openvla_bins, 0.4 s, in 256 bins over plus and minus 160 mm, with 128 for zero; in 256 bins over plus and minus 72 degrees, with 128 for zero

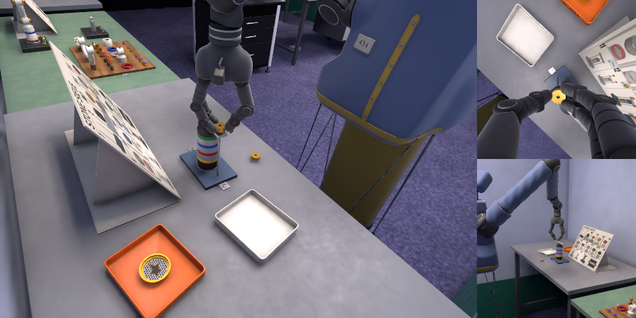R -38 -82 625, -7 76 65, -99 -15 6, 15, tips 0 -19 176, 15 17 178, -15 20 178. Base. Camera 1347, 8 -76 -65

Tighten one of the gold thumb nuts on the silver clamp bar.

127 129 128 123 179 172 0 128 131 126 128 125 127 128 126 127 128 128 128
